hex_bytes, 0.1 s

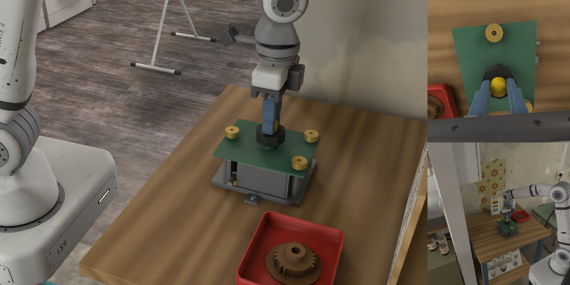R 103 436 702, 0 100 0, 38 0 92, 23. Base. Camera 1412, 0 56 83, 100 0 0

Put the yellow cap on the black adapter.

8008008008008008006D8800800800
